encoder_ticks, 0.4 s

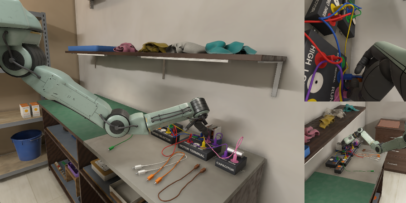R joints 36 48 59 48 -80 -107, 792 -321 78, 57 -20 -79, 45 89 9, 5, tips 23 39 129, 24 73 130, 8 52 90, -13 49 80. Torso joints 501. Base. Camera -25 -810 468, 65 72 -25, 75 -66 3
2458,2598,2720,2592,1142,827,5,23,39,129,24,73,130,8,52,90,-13,49,80,501,0,0,2048

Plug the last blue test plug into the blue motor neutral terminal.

2456,2610,2707,2582,1133,836,4,23,40,129,24,72,130,8,52,90,-13,48,80,501,0,0,2048
